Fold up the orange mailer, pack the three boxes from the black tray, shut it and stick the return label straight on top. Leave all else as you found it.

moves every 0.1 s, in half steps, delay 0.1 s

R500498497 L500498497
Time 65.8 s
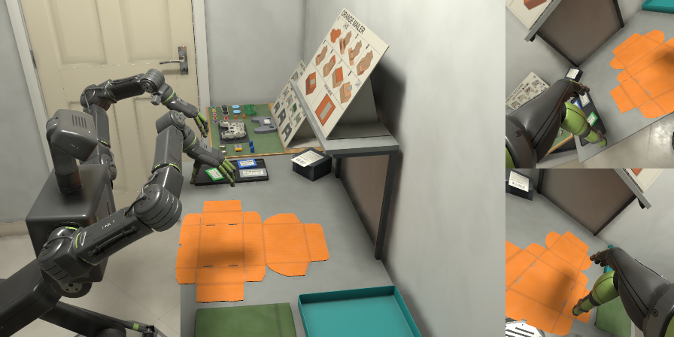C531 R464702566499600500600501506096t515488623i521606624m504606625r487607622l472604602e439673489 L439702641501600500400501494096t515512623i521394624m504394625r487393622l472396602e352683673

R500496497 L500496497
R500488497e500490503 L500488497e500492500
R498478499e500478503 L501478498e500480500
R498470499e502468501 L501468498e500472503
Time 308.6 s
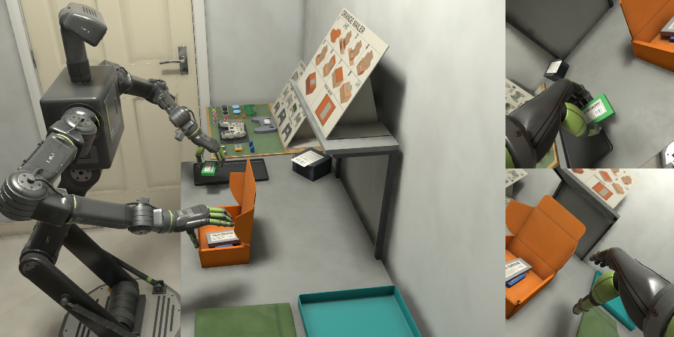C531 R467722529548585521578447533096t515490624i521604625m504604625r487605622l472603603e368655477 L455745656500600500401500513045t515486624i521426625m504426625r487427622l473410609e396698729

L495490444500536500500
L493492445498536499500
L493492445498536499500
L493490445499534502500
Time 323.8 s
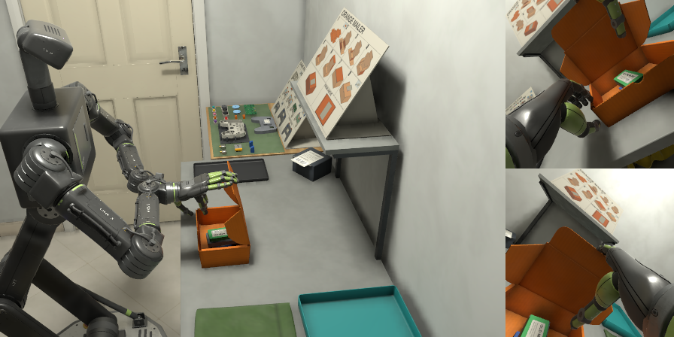C531 R470722573575565514564424512096t515472614i521628611m504622615r488624611l472617593e426707486 L447756604553585502415553495042t515481624i521423626m504426625r487425622l473423609e368716671

R491548495i500485508r500497502l500501499e491508498
R498554496496500507500i500483509r500496502l500501499 Li501513498
R517552498497500500500i500481510m501499501r500495503l500501498 Li500514498
R532536503502500488500i500486507r500498501l500501499
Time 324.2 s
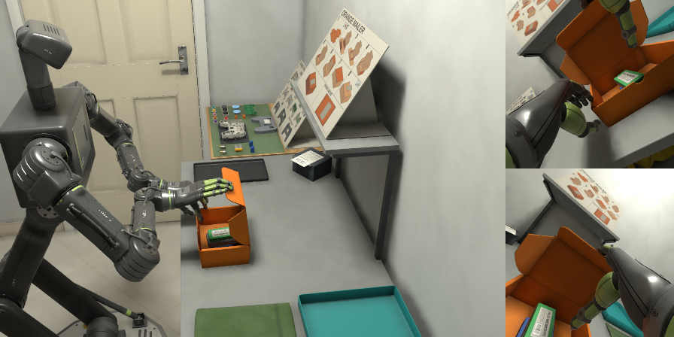C531 R468729573575564514563423512096t515471614i521620615m504622615r488622612l472618592e424709485 L447756604553585502415553495041t515481624i521424626m504426625r487425622l473423609e368716671

R533526504503500484500r500500499l499502498 Li500513498
R533528504503498484500i500493503r500501499 Li500513498
R534532502503498484500i500493503m499500500l500501499
R534534502503500484500l500499501 Li500514498
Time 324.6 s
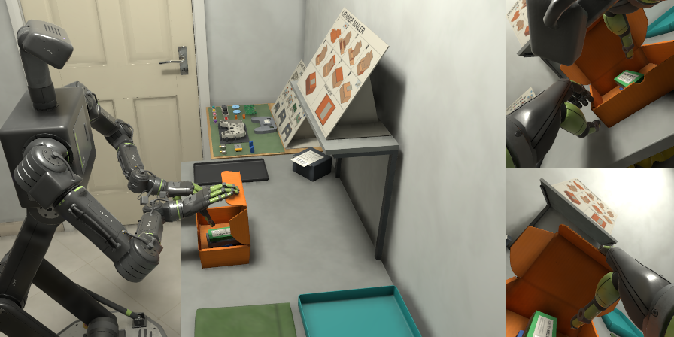C531 R474732574583554516553416510096t515472614i521619616m505622615r488621612l471620590e422711487 L447756604553585502415553495041t515481624i521424626m504426625r487425622l473423609e368716671

R534536502501500486500i500492504
R533536504502500488500e502506525
R532538503500500490500m500498501
R530536501501500493500 Li499515497
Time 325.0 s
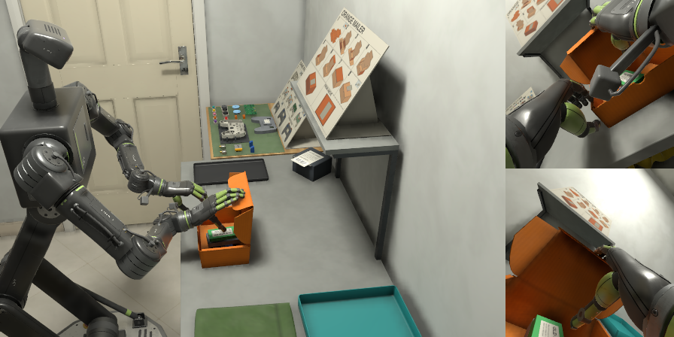C531 R481738575590540517539408507096t515472614i521622614m504624614r488622612l471619591e422713492 L447756604553585502415553495041t515481624i521424626m504426625r487425622l473423609e368716671

R520526501500500497500m500496502
Ri500489505
R504508498i500490504m500496502 Li500515497
Rm500496501
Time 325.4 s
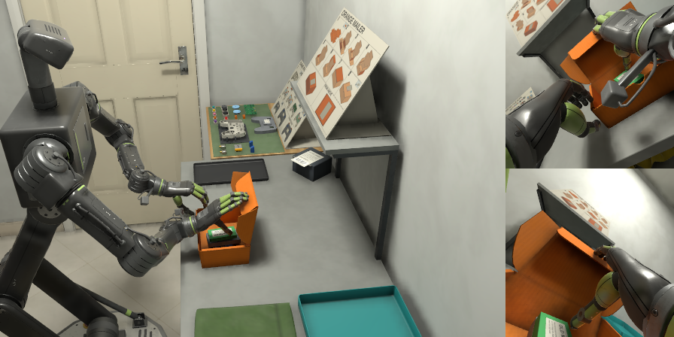C531 R484741575592536517535407507096t515472614i521620615m504623615r488622612l471619591e422715495 L448756604553585502415553495040t515481624i521425625m504426625r487425622l473423609e369716671

Li500515497
Rm500497501
Ri501494502
R494494498499500507500i501495502 Li500516497
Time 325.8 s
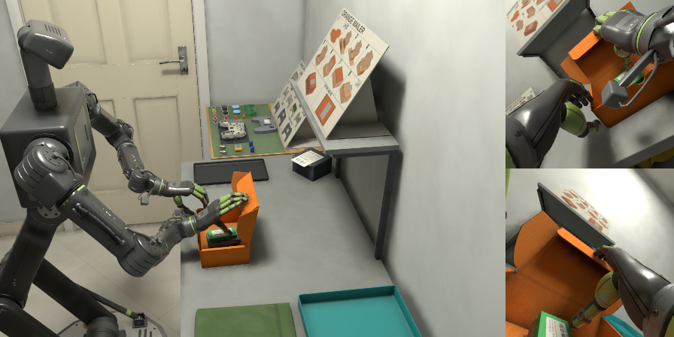C531 R484741575592536517536407507096t515472614i521618616m504621616r488622612l471619591e422715495 L448756604553585502415553495040t515481624i521425625m504426625r487425622l473423609e369716671

R471468494496500517500
R455442492495500525500i500497501m500499500e507480457
R451428491494500526500i500499501m500501500e512474460 Li500516498
R455422492494500526500i500501500m500502499e511476470
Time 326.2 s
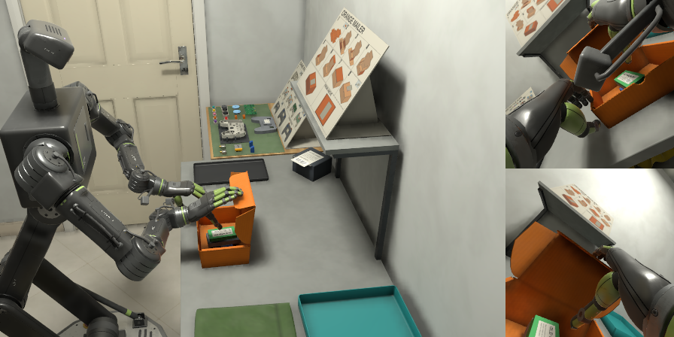C531 R476733574586548517547412509096t515472614i522615617m504619616r488622612l471619591e422713490 L448756604553585502415553495040t515481624i521425625m504426625r487425622l473423609e369716671

R462418492494500526500i500504498m500502499e514474480
R476422482494496526500t500505503i500499502m500496504r500495504l501496504e516466474 L497516500
R493434461494488523500i500499502m500496504e513448441 L497498500
R507448438492478522500t500512507i499491507m500488508r500488508l501489509e499428403 L497478500
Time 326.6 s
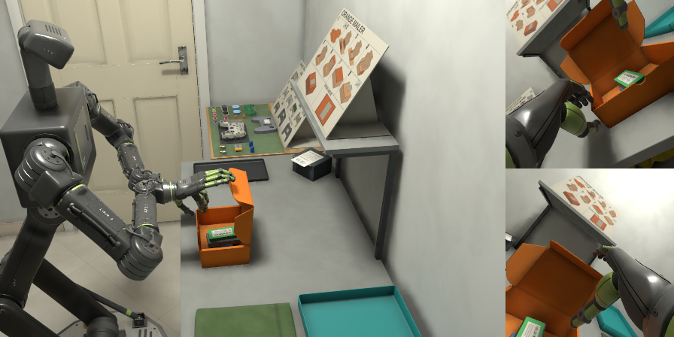C531 R469717571574565516563424515096t515474615i522617617m504619618r488620614l472617593e425706483 L448755604552585502415552495040t515481624i521426626m504426625r487425622l473423609e369716671

R519464423493472518500t500510506i500489507m500488507r500488507l500489508e478412376 L496464499
R526478415494468513500t500508504i500485506m500486504r500487505l500489507 L501448508502506501500t500504500i500494500m500496500r500496500l500496500
R527482414496466515500t500507503i500486503m500487501r500487502l500490506 L511434537500522500500i500484502
R528486419497466516500t500514503i500490501m500488500r500488501 L520428563499534502500t500507500i500480502m500493500r500493500l500493500
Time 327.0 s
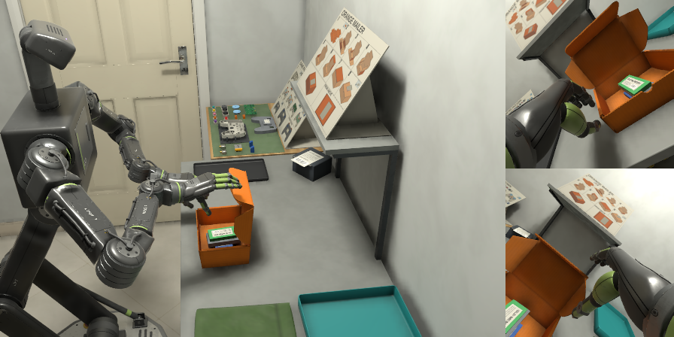C531 R473711554560575527567434534096t515485622i521603625m504604625r488605621l472604602e421688459 L448747606550587500413550499038t515483624i521436624m504424625r487423622l473421609e370713674

R533492431501468514500t500512502i500494500m500488500r500488500 L524426572497536500500i500486501
R534498445509470515500i500494500m500493501r500489500l500493503 L529430565493536499500t500505500i500491500m500495500r500495500l500496500
R536506462519472515500t500510500i500494500m500495500r500496500l500491504 L536444548486534499500l500498500
R536514478523474513500t500511500i500494500m500495500r500495500l500491503 L542458534478530498500
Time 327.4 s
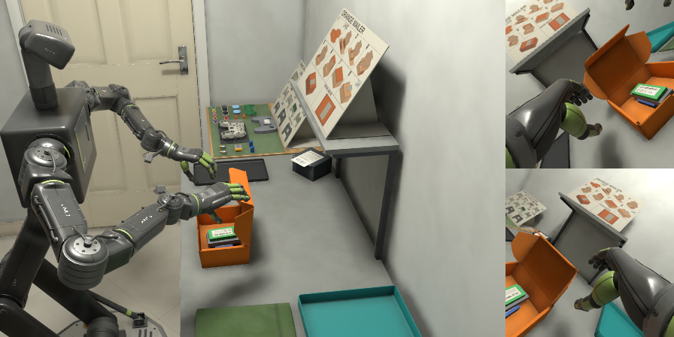C531 R480709541544579542564440547079t515498624i521593625m504591625r488590622l472595607e408673443 L454732619548586484416550521056t515489624i521418625m504417625r487417622l472415609e365689691

R534520487525476513500t500505500i500494500m500495500r500496500l500494502 L548468521473526498500
R532520493527478514500t500504500i500494500m500495500r500495500l500495501 L550478512472524500500t500499500i500501500m500501500r500501500l500501500
R531520497527480514500i500498500m500499500 L548484508470522499500
R530520499528480513500t500511500i500495500m500498500r499496500l500497500 L547484505468522497500t500497500r500502500l500502500
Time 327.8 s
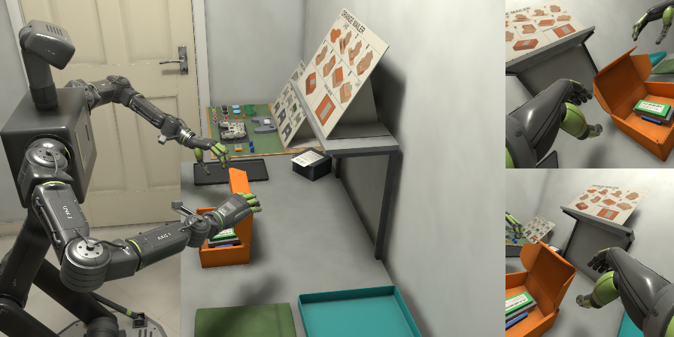C531 R488713539526573564562437547064t515506624i521585625m504586625r488586622l472587610e409676443 L465726623543580459421556527057t515489624i521417625m504417625r487416622l472415609e366681693

R530522499527478512500t500504500i500497500m500496500 L549484504469522500500t500499500i500501500m500501500l500501500
R533522498527478512500t500504500i500495500m500495500r500496500l500497500 L549484504469522500500t500498500i500501500l500501500
R533522498528480513500i500498500m500499500 L550486502470520499500t500494500i500504500m500502500r500501500
R527518499522484511500t500508499i500496500m500499500 L550490502470520499500t500498500i500501500m500501500r500502500l500501500
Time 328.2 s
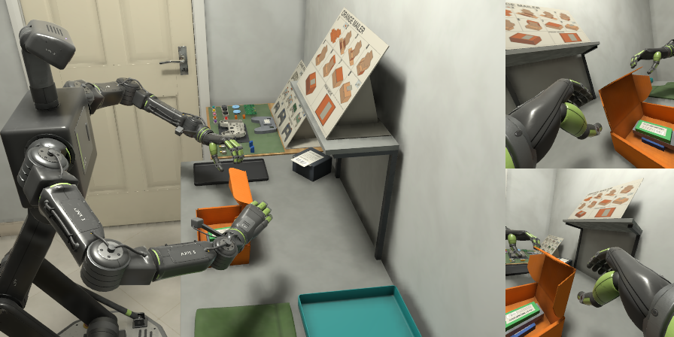C531 R494718539507559580561434543054t515513624i521581625m504582625r487581622l473583610e416683451 L476722623534567434426562526054t515487624i521418625m504418625r487418622l472416609e376682690

R514508499511490506500t500501500i500499500 L550488502469522500500t500494500i500503500m500502500
Rm500498500 L540488502474518500500t500502500i500499500r500501500
R496496499 L518492500487510500500
Li500499500
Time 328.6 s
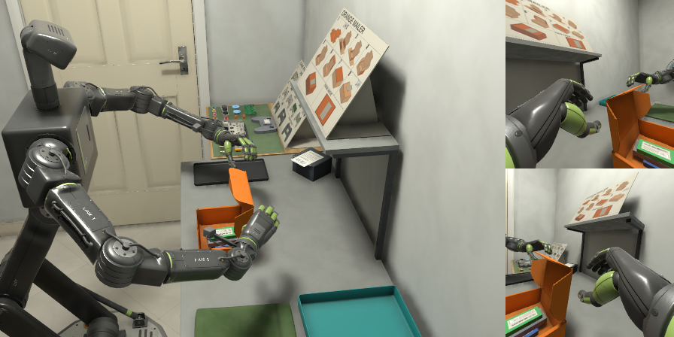C531 R497720539500553585561433542051t515515624i521579625m504581625r488581622l473583610e421686457 L485720623523552418430567523049t515484624i521420625m504420625r487420622l472417609e389687683

hold
hold
hold
hold
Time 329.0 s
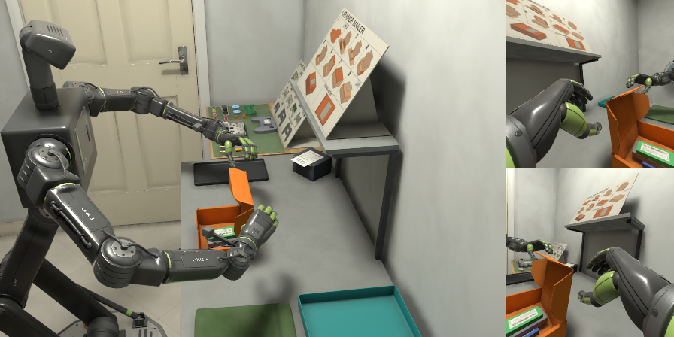C531 R497720539500553585561433542051t515514624i521580625m504580625r488581622l473583610e420686457 L485720623522552418430567523051t515486624i521420625m504420625r487420622l472417609e390688682

R499498502
L497498500
hold
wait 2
R492498519501500498500 L498498480500500497500
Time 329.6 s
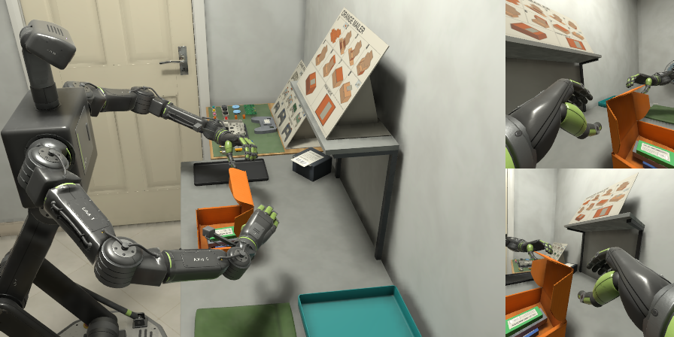C531 R497720539500553585561433542051t515514624i521580625m504580625r488581622l473583610e421686457 L485720623523552418430567523051t515486624i521420625m504420625r487420622l472417609e390688682

R484498539503500497500 L497498459501500496500
R482498547502500494500 L496498448501500496500
R482496544502500494500t500501500 L497498451499502494500t500499500i500501500l500501500
R482498544501498496500t501500500m500499500 L495498452499502494500t500500501
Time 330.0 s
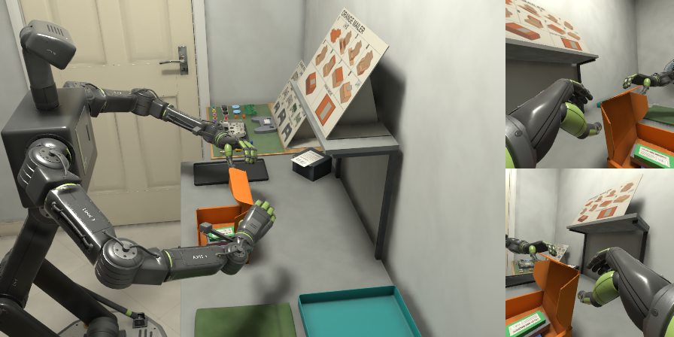C531 R495720546501552585560431541051t515514624i521580625m504580625r488581622l473583610e421688458 L485720616524552418431569524051t515486624i521420625m504420625r487420622l472417609e391690681

R484498541501496498500t500503500i500496500m500496500r500496500l500497500 L496500455500504497500t500496500i500504500m500504500r500504500l500504500
R486504533501490508500t501507499m500498500l500496500 L496502463496512507500t501493500m500502500
R485508519503484515500t501516497i500492499m500497499 L493506474496518515500t501484497i500507499m500504499l500503500
R476506507503486503500t502523496i500489499m500494499 L479506485499514502500t502477495i500511498m500506498
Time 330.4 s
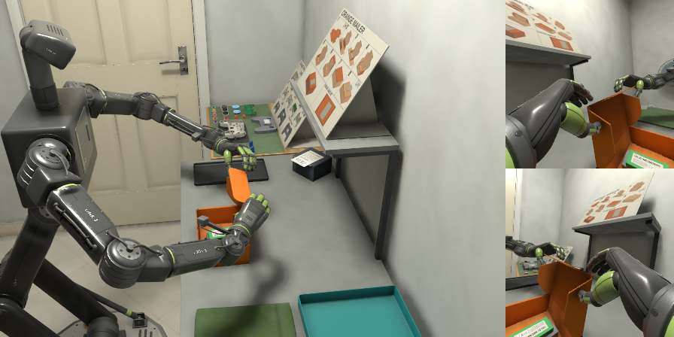C531 R491720555497551586559431543046t514517624i521577625m504578625r488578622l473580610e422690461 L485720606519551416432569526046t514484624i521423625m504422625r487422622l472421609e394691678

R462504499503492484500t501515497i500492499m500495499r500495500l500495500 L462504492500506484500t502485497i500508499m500506499r500501500l500501500
R450506495502496476500t500501501i500497500m500497500r500493500l500493500 L451506493502504476500t500510502i500498501m500500501
R450508495502496473500t500493502r500493500l500493500 L451508493504504473500t499518503i500496501
R457512496503496471500t500493502i499498500m500498500r500495500l500495500 L457512496503502471500t499519503i500495501
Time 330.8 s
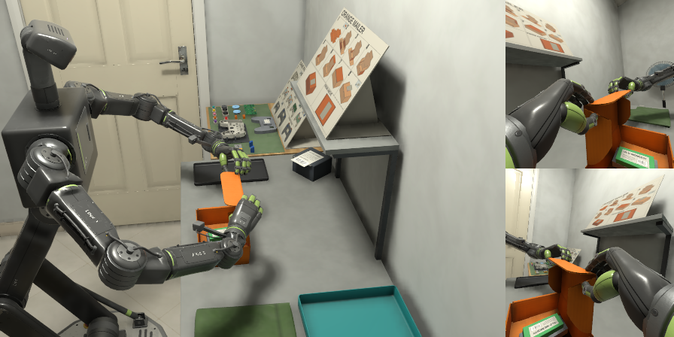C531 R484721555495550587550426545024t515533622i521571625m504574624r488573622l473575610e420692460 L478722603517550415440573531026t516469622i521429625m504426624r487424622l472422609e392693679

R460516495505498468500i500499500r500496500l500497500 L460514495503500468500t500511501i500498500m500499501
R460518495504500467500t500497501m500499501 L461514494504500467500
R460520495504500467500m500500501 L461514494505500468500t501502500i500501500
R461522497504500467500t500498500i499499500 L463518495504500470500t501494499i500502500m500502499r500506500l500506500
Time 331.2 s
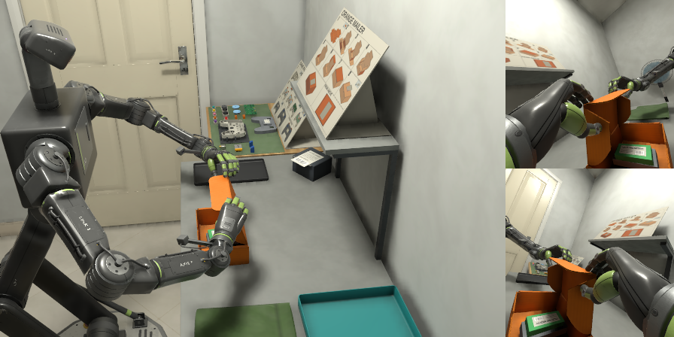C531 R476724554505547588531416543031t515526624i521572625m504573625r488567622l473570610e414697457 L470725603528547416459584534049t515488625i521424625m504424626r487424622l472422609e384699680

R463524498504498467500t500498500 L465520495503500468500t501486498i500505499m500503498
R464526499504498467500 L468522495504500467500t501479496i500508498m500505498
R467528499504500467500 L467524496504500467500t501480497i499509499m500505499
R470528499504500467500i500500501 L468526497504502467500t501491499i499505500m500503500
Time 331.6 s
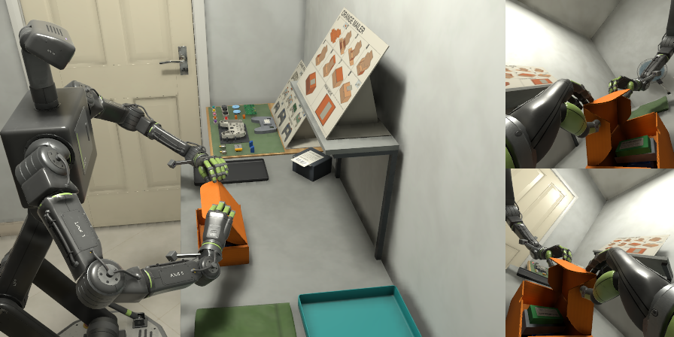C531 R469729553516541590509409540034t515524624i521572625m504574626r488567622l473570610e408703457 L463729601539542418480591537036t515478623i521427625m504426625r487430622l472428609e379704678

R472528500504500470500 L473528496504502470500t500501501m500503500r500504500l500503500
R482518500502500481500 L484518497501500483500t500505501
R494506501 Lt500506501i500502500l500503500
Ri500500499 Lt500505501i500501500m500501500
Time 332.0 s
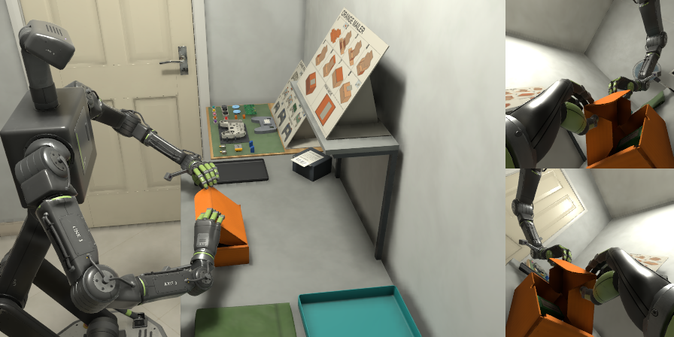C531 R464734553524535591491408538035t515523624i521572626m504574625r488567622l473570610e404707458 L457734601546535419499592540027t515471623i521430625m504428625r487433622l472430609e376708676

Lt500504501i501500500
Rm500499500 Lt500503501
Lt500503501
Li499500500m501500500
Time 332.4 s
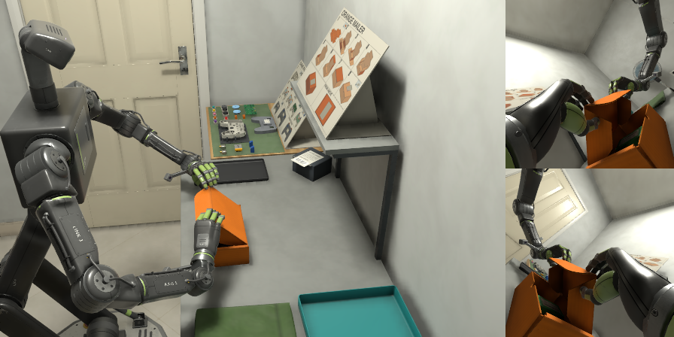C531 R464734553524535591491408538035t515523624i521573625m504574626r488567622l473570610e405707458 L457734601547535419499592539033t515476624i522429625m504428625r487434622l472431609e376708676

hold
R497500500 L498500499498498499500t500501500
R497508500507506498500 L499508502494492495500t500503500i500498500m500499500r500496500l500497500
R499514502513512497500t500499500i500501500m500501500r500501500l500501500 L499518504487486494500t500504500i500496500m500497500r500492500l500492500
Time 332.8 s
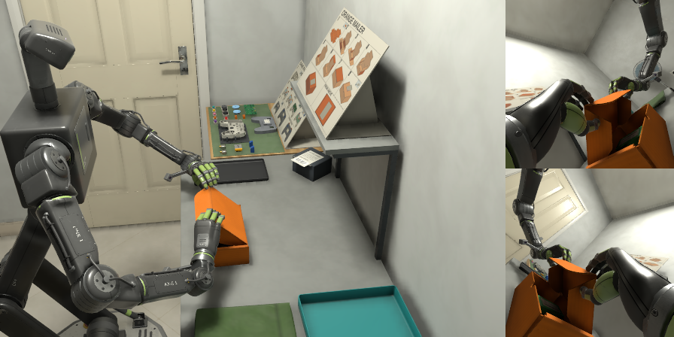C531 R464734553524535591491408538035t515523624i521573625m504573626r488567622l473570610e404707458 L457734601547535419499592539035t515478624i521428625m504428625r487434622l472431609e375709676

R502516501512510505500t500496500i500503500m500503500r500504500l500504500 L502520504488488505500t500506500i500495500m500495500r500489500l500489500
R506516499506506515500t500499500i500501500m500501500r500501500l500501500 L507518504492494519500t501503500i500498500m500497500l500492500
R507516501501504521500t500497500i500502500m500502500r500502500l500502500 L512518505493498528500t501502500i500499500
R510516500498504522500m500501500r500502500l500502500 L510520503494498529500t501500500i500502500m500502500r500500499l501500500
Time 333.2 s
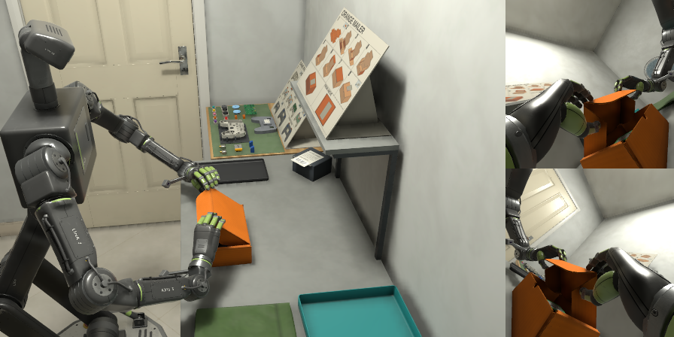C531 R465737553529529591497405532041t514521624i521576625m504576626r488569622l473572610e402712461 L458738602552531420492595531047t514484624i521422626m504422626r487423622l472421609e373713673

R508516499496502520500t501498500m500501500 L506520502499500523500r500501500l500501500
R508514499495500519500r500501500l500501500 L506520502504502514500t501498500i499501500m500501500r500505500l500505500
R508514499493498518500t501500500i499499500m500499500r500499500l500499500 L506522502507502511500t501492499i499503499m500503499r500504500l500504500
R508514499490498515500i500499500m500499499r500505500l500504500 L504524501505502512500t501487498i499506499m500504499
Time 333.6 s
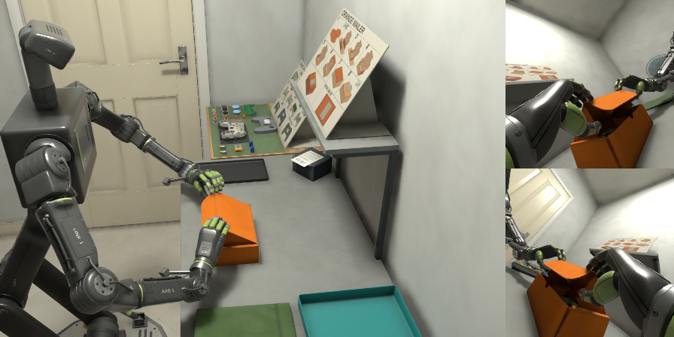C531 R467742553525536590513407534044t515519624i521577625m504577626r488571622l473574610e403711461 L460743603546538419477593530047t515484624i522422626m504421626r487424622l472422609e375712673

R506514499490498512500i500498500m500498499 L504522501505502512500t501483497i499509499m500506499
R504512498490498510500 L504518501507502511500t500489498i500506499
R501506498 L503510500t499510502i500498501m500503501r500498500l500498500
L500504500t499515503
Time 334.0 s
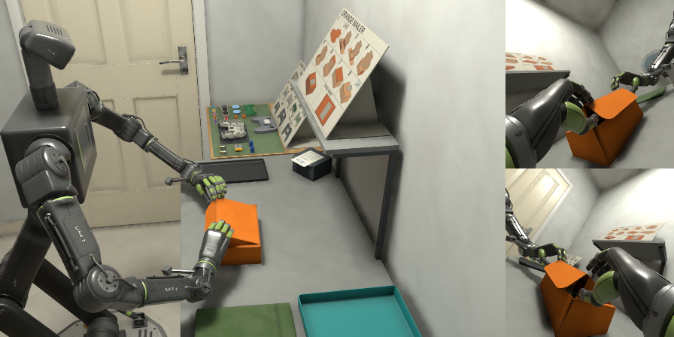C531 R468745552519545587521411541042t515519624i521575625m504576625r488575622l473577610e405709461 L462748603541545420469589534026t516468622i521428625m504424625r487427621l473425609e377711673

Li500495501m500501500r500498500
Li500498500
L497502500502500501500t499510501i500500499
Lt499511501i500501500
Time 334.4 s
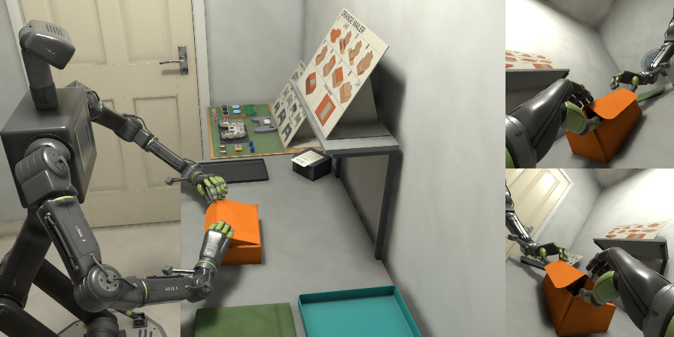C531 R468746552519546587521412542042t515519624i521575625m504575625r488576622l473578610e405709461 L462748603541545421469589535035t516475624i521424626m504425626r487425621l473423609e377711673

R502498501500502500500t500498500i500502500m500501500r500501500l500502500 Lt499513501
R517490501498506496500 L497502500t499514500
R533482501498508493500t500496500i500504500m500503500r500504500l500503500 Lt499515501m500502500
R543486504499508492500r500503500 Lt499516501
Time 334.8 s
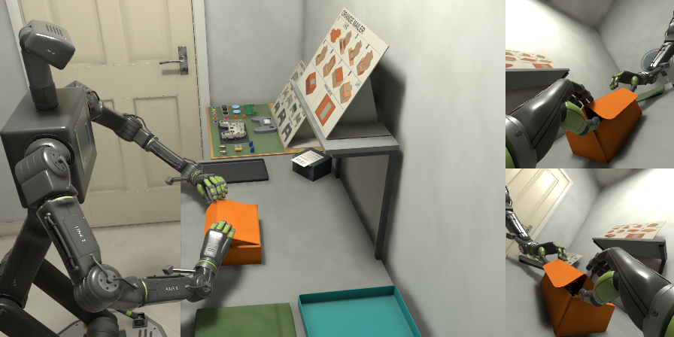C531 R469746552520546587522412542043t515518624i521576625m504576625r488576622l473579610e405709461 L462748603540546421469588535035t516475624i521425626m504425625r487425621l473423609e377711673

R542494509501506493500t500497500i500503500m500503500r500503500l500503499 Lt499516501
R525504508501504496500r500502500 Lt499517501
R507514504503504497500t500498500i500502500m500503500r500503500l500503500
R499518502504502498500r500502500 Lt498518500m501501499
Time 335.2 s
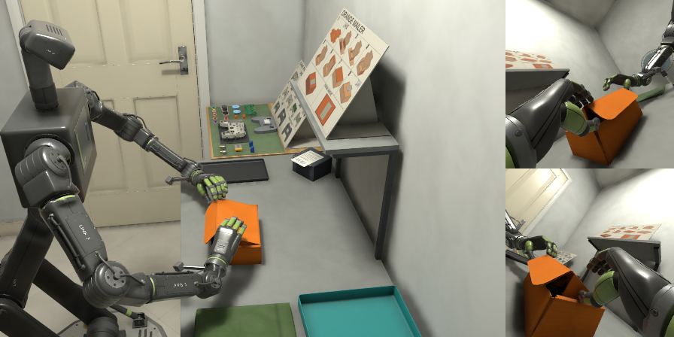C531 R478744554527544585519411541050t515514624i521580625m504579625r488580622l473582609e409710465 L462748603540546421469588535037t516477624i521425626m504426625r487425621l473423609e377711673

R496518502503502500500 L496504502t498519500m501500499
R496516505t500495501 L495496509
Rt499491501 L489484520t498519501
R498508506500500500500t499487501 L480460530m500501500
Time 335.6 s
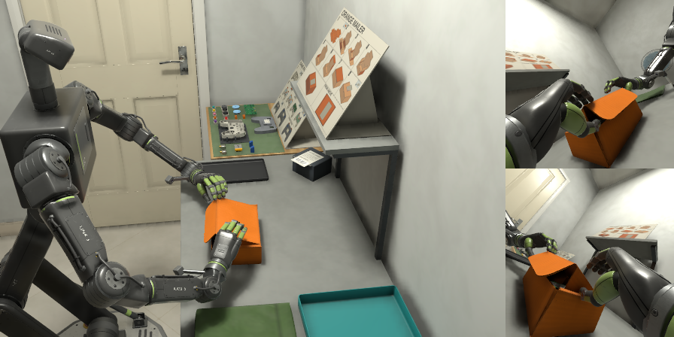C531 R479747553529542586519409538045t515521623i521581625m504581625r488582622l473584609e408713467 L462747603540546421469588535042t515482624i521425626m505425625r487425621l473423609e377711673

Rt499485501 L470440530500498500500t498510500m499501500
Rt499483501 L466440516507488504500t501493500
Rt499482501 L465458495514480509500t501487500m499500501
Rt499481501 L471470484518474510500t501487500
